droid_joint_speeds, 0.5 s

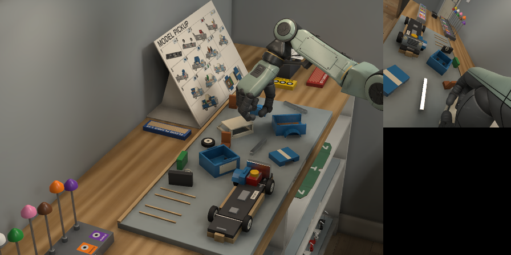R joints 13 15 90 36 -97 -74, 575 11 77, 0 -1 -100, 36 93 -1, 4, tips 22 40 129, 24 73 131, 8 53 89, -13 49 79. Torso joints 743. Camera -189 1366 937, 51 -70 -50, -81 -59 -2

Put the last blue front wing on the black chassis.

[0.21, 0.56, -0.92, -0.03, -0.29, -1.00, 0.97, 0.000, 0.000, 0.000, 0.000, 0.000, 0.000, 0.000, 0.000, 0.000, 0.000, 0.000, 0.000, 0.000]
